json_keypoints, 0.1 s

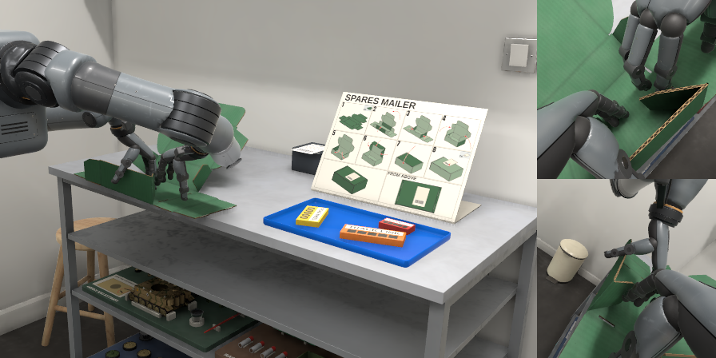R 464 -131 844, 3 21 -98, 10 97 21, 86, tips 17 -6 124, 28 94 127, 6 99 124, -17 99 121. L 448 0 835, -29 6 -96, -94 19 29, 95, tips 17 10 123, 29 -103 125, 6 -101 125, -18 -103 121. Base. Camera -570 -1277 1307, 75 60 -28, 63 -78 2
{"right": {"points": [460.0, -155.6, 961.7, 458.5, -182.2, 833.3, 468.8, -79.1, 855.4], "thumb": [16.6, -5.7, 123.6], "index": [27.8, 94.1, 126.9], "middle": [5.6, 99.4, 124.5], "ring": [-17.3, 99.2, 121.2]}, "left": {"points": [482.3, -6.8, 949.2, 394.0, 11.3, 851.3, 501.5, -11.1, 817.7], "thumb": [16.7, 9.6, 122.9], "index": [28.7, -102.6, 124.7], "middle": [5.6, -100.9, 124.7], "ring": [-17.6, -102.9, 121.1]}, "base": [0.0, 0.0, 0.000]}

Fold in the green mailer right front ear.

{"right": {"points": [448.5, -137.8, 960.5, 447.0, -165.7, 831.7, 457.6, -59.7, 854.8], "thumb": [16.7, -6.1, 123.7], "index": [28.8, 101.6, 123.4], "middle": [5.6, 99.6, 124.4], "ring": [-17.7, 99.4, 121.2]}, "left": {"points": [485.7, -6.6, 939.8, 394.1, 12.0, 844.9, 501.5, -10.9, 807.6], "thumb": [17.3, 8.7, 123.5], "index": [29.1, -101.9, 124.5], "middle": [5.6, -117.1, 122.7], "ring": [-17.8, -103.2, 121.5]}}
